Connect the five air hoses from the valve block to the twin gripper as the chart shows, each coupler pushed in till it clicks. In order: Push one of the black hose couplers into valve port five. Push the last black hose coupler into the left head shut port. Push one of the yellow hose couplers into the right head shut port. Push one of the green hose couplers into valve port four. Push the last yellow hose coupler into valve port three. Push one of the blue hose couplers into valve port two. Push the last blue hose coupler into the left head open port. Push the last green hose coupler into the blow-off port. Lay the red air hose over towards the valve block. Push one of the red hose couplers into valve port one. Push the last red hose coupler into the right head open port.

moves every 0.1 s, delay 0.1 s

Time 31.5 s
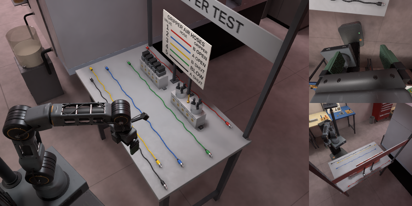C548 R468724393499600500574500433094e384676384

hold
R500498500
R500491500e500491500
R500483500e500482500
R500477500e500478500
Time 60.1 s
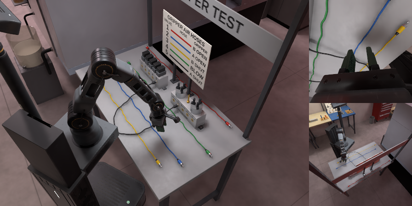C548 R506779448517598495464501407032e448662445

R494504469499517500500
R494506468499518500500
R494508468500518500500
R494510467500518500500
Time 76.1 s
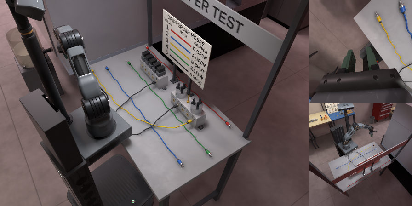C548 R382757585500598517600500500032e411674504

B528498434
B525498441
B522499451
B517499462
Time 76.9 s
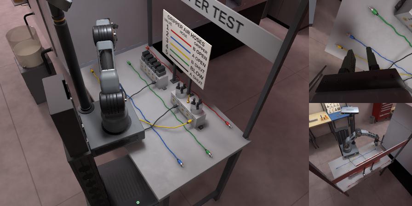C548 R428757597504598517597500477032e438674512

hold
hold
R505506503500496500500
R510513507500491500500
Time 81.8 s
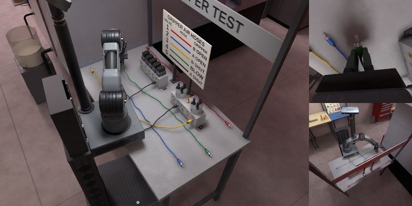C548 R437787597498598517600500510016e442685522

R484492478500518500500
R488492478500518500500
R493493479499519500500
R497494480499519500500
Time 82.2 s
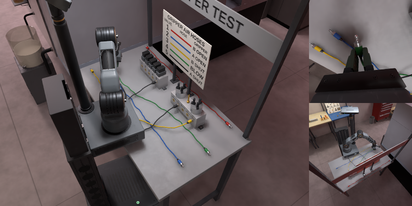C548 R432784588503598518599500485016e438678516

R502495480500519500500
R507495479500519501500
R512496480500519501500
R516498481500519500500
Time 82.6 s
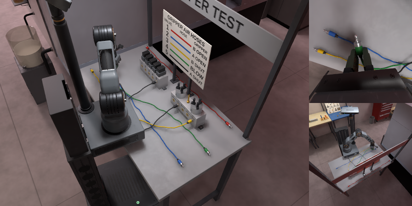C548 R434782579507598516590501457016e439673511

R522499480499519500500
R527500480499519500500
R532500480500519500500
R536501479500518500500
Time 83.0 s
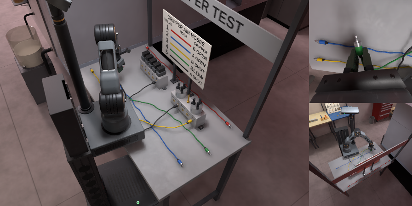C548 R446782569512599513572501430016e443669507

R542501479500517500500
R547502480499514499500
R550504483499509499500
R551507486
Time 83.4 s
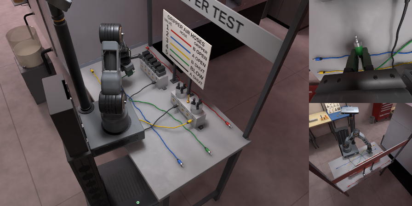C548 R466783561514599510556500417016e452667504

R546514490500501500500
R538522494
R524526499
R510524501
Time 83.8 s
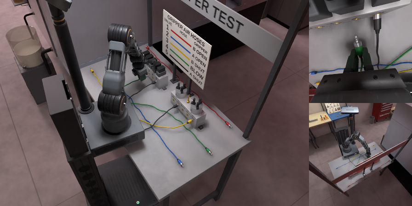C548 R481790558514599509555500416016e461672508

R502514501
hold
R500500500
hold
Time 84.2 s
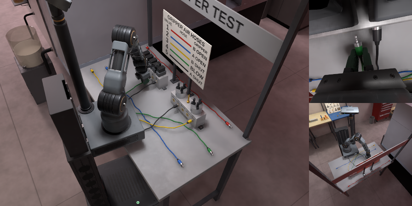C548 R482795558514599509555500416016e462674510

hold
hold
R500500500
hold
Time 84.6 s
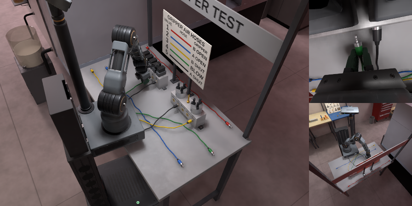C548 R482795558514599509555500417016e462674510

hold
hold
hold
hold
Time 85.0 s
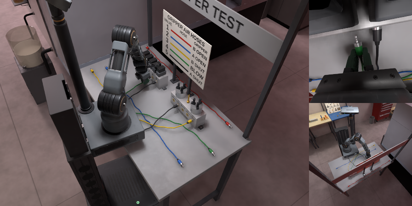C548 R482795558514599509555500417016e462674510

hold
R502499504500500499500
R504499508
R505500507
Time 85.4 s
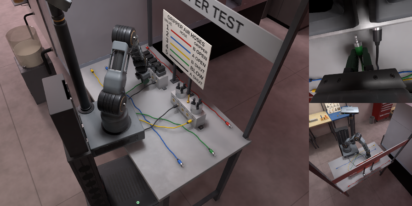C548 R483795559515598509555500417016e462675511

R506500504
R506499504
R507500505
R509500506
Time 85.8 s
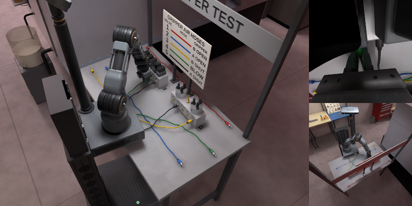C548 R486795562515598509555499416016e463676512

R511500508
R513500509
R515500511
R512500509
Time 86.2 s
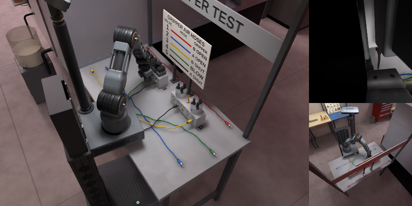C548 R488795563514599508555499417016e465677513

hold
R511500508
R511500508
hold
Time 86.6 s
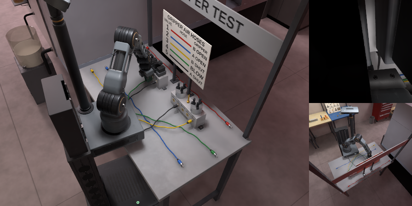C548 R488795563513599507555499417016e465678513

hold
hold
R510500508
hold
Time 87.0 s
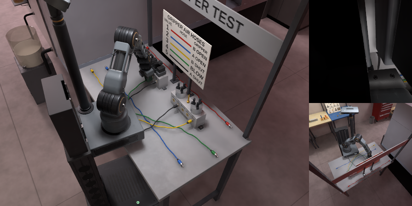C548 R488795563513599507555499417016e465678513

hold
hold
hold
hold
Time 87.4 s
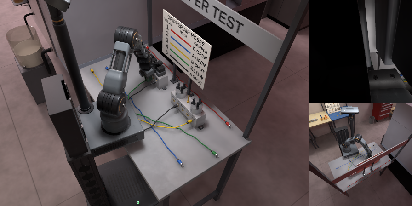C548 R488795563513599507555499417016e465678513

R504500503
R499500500
R498500499
R498500499501500499517
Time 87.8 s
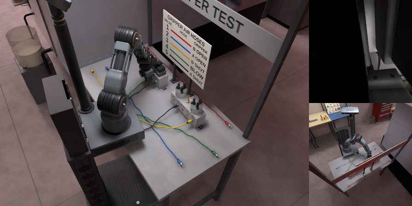C548 R488795563514599509555500417016e465677512

hold
R498499499
hold
hold
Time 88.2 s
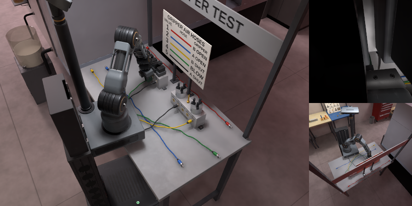C548 R488795563515598510555500416017e464677512

hold
hold
hold
R501500499
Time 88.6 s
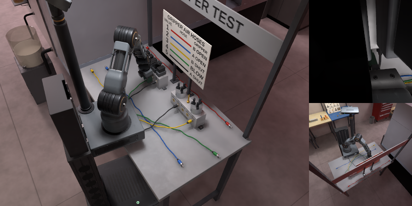C548 R487795563515598510555500417033e464677512

hold
hold
hold
R493489495
R484478491
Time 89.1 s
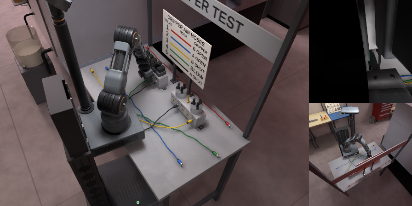C548 R486793562515598510555500417033e463675511

R475468487500498501500
R469465488500496501500
R463473496500490500500
R459484505499484500500
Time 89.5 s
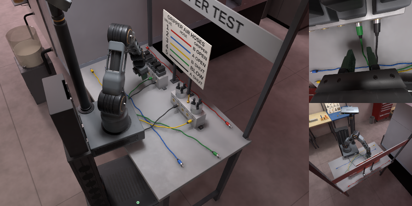C548 R476781558514598511559501419033e455665500

R460494512499482500500
R463499515500481500500
R465500516500481501500
R465501516500481501500
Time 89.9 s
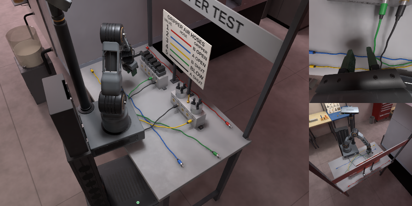C548 R457778564510598514581500441033e449665501

R464501516500481500500
R464501515500481500500
R465501514500481501500
R465500515500481501500
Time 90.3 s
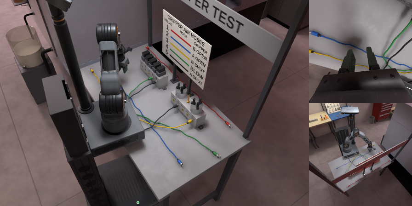C548 R443779570507598516593500464033e443668505

R465500515500481500500
R465501515500481500500
R465501515500481500500
R465501515500481500500
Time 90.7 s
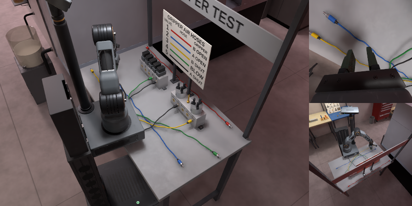C548 R427779577502599517600500493033e437672509

R464503515500481501500
R464506515500482501500
R463508515501481500500
R463511515501481500500
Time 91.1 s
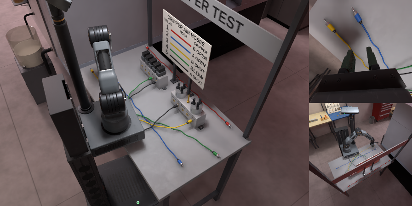C548 R409781584496599516597500525033e430678514

R462515516500481500500
R463519516500482501500
R468520513500485501500
R475517510500488500500
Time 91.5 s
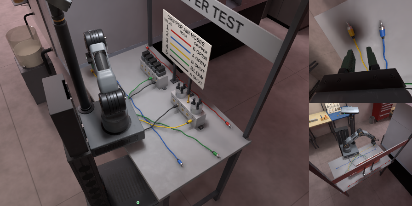C548 R395788590492599515588500548033e422689520

R487509506501493500500
R496503502
hold
hold
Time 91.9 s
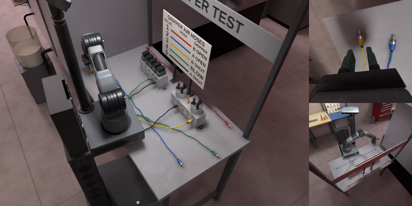C548 R390792593491599514583500555033e420693522

R501510501500501500500
R502521502500502501500
R502525502
R502522502
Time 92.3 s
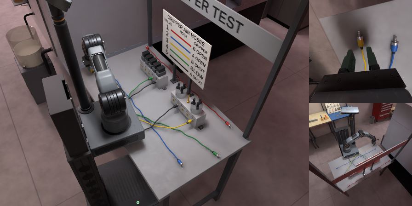C548 R390798593490598514584500554033e420697524

R501517500
R500512500
R500507500
R500505500
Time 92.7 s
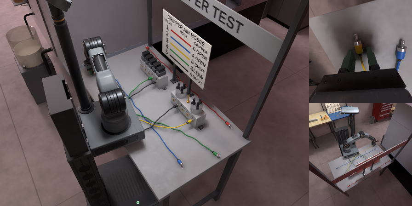C548 R391804594490598514584501554033e419701526

R500503500
hold
hold
R500501500500500500468
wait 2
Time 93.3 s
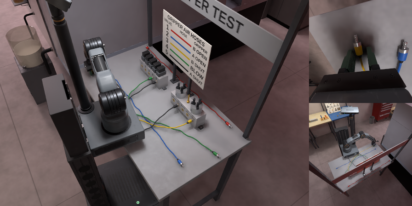C548 R391805593491598515584500553033e419702526

hold
hold
hold
R499501499
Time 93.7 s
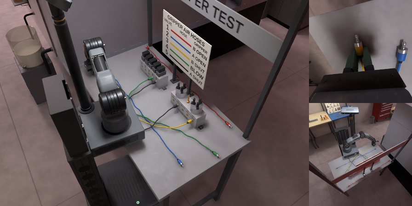C548 R391805594490598515584500554016e419702526

R499501499
hold
R500501500
hold
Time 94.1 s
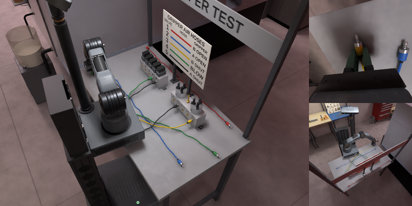C548 R391805593490598515584500554016e419702526

R501499500
R504488501500501500500
R510474502500502500500
R522467505500507500500
R532470509500513500500
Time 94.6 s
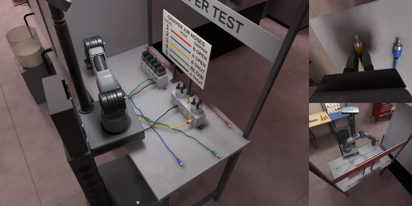C548 R395796594491598515587500549016e422695524

R539478512500517500500
R540488513500518500500
R540492514500519500500
R540492513500519499500
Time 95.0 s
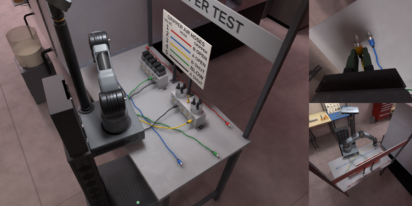C548 R410790599494598517596501528016e431691524

R540492512500519499500
R539493510500519500500
R538494506500519500500
R538494502500519500500
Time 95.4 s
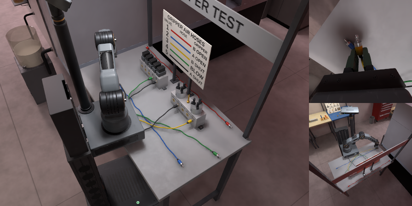C548 R430786604501598518600500495016e438691525

R536495496500519500500
R535496490500519500500
R534497484500519500500
R533498479500519500500
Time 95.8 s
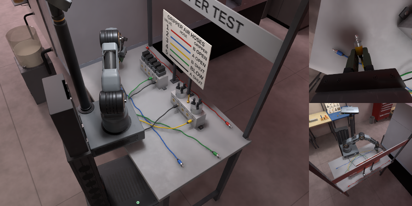C548 R443785602505598517595501470016e444686523

R532499473499519500500
R530500468499519500500
R530500466500519499500
R530500465500519499500
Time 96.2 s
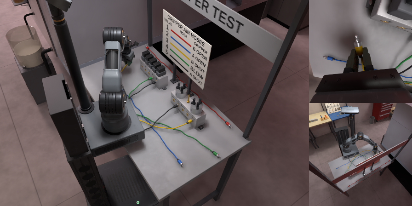C548 R459784587510598515580501440016e450679517

R530500464499519500500
R529502465499518500500
R528510469500517500500
R525519476500514500500
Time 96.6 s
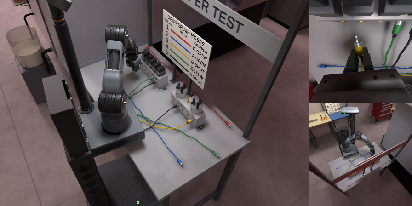C548 R470785574513598512563501423016e455674511

R517524487499508500500
R507523497
R502514502
hold
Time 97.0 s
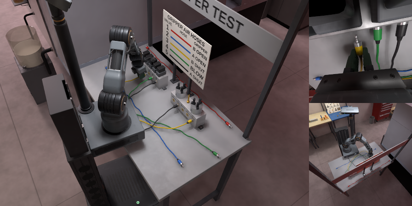C548 R476795569514599509555500416016e458678515

hold
hold
R504499502
R508498504
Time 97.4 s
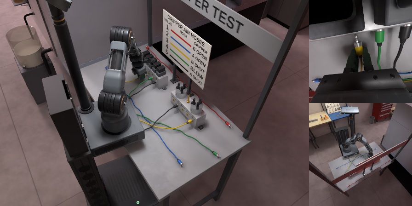C548 R477795570514599509555500416016e459678515

R509498505
R508499505
R508500505
R511499507501501499500
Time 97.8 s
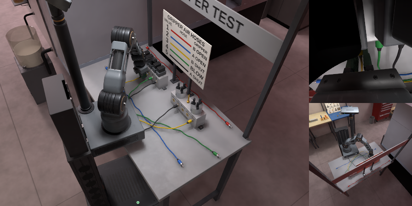C548 R480795572514599509555500417016e460679516

R513499508
R515499509
R513500508
R511499507
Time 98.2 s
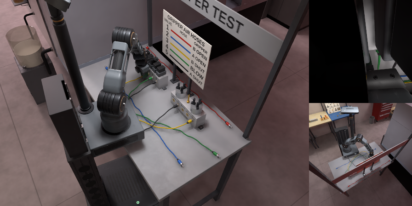C548 R482795573513599508555499416016e461681517

R511499507
hold
R510499506
R504499502
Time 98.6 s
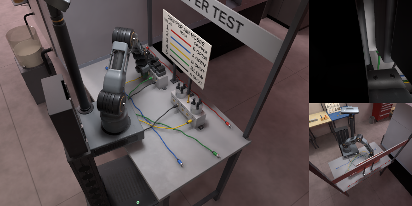C548 R482795573513599508555500416016e462681517

R499500499
R497499498
R498499498500500499517
hold
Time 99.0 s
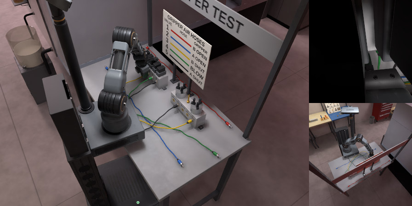C548 R482795573514598510555500416016e461680516

R498499498
hold
hold
hold
